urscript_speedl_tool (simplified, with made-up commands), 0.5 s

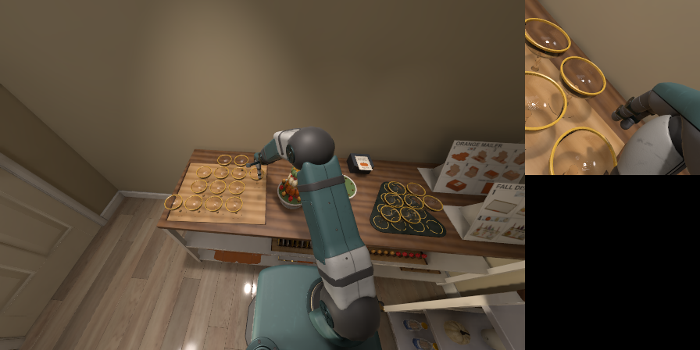R -26 713 633, -9 100 -2, -18 0 98, 96, tips 15 -10 124, 21 103 125, 4 104 125. Base. Camera 858, 0 77 64, 100 0 0

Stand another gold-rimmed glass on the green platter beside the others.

speedl(in_tool([-0.007, 0.000, 0.066, 0.00, 0.00, 0.00]), a=5)
rq_move(0)
set_thumb([0.000, 0.000, 0.000])
set_index([0.000, 0.000, 0.000])
set_middle([0.000, 0.000, 0.000])
set_base([0.000, 0.000, 0.000])
